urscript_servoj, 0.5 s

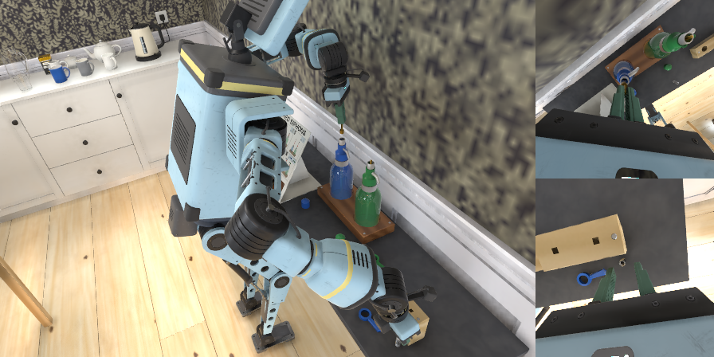R joints 102 121 -118 99 97 -41 -29, 166 -680 76, 25 -1 -97, 0 -100 1, 33. L joints 122 -4 -83 97 95 -91 53, 359 -123 342, 11 -9 -99, -75 -66 -2, 5. Torso joints 451. Base. Camera -232 -1027 941, 26 75 -61, 91 -40 -11
servoj([1.7832, 2.1176, -2.0567, 1.7228, 1.6996, -0.7109, -0.5057]) # right
rq_move(178) # right
servoj([2.1359, -0.0643, -1.4425, 1.6976, 1.6522, -1.5901, 0.9307]) # left
rq_move(244) # left
set_torso([0.451])
set_base([0.000, 0.000, 0.0000])

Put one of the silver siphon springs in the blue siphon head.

servoj([1.8032, 2.0415, -2.1624, 1.6829, 1.6948, -0.6163, -0.4761]) # right
servoj([2.0827, -0.0667, -1.4939, 1.7228, 1.5929, -1.5494, 0.9507]) # left
rq_move(254) # left
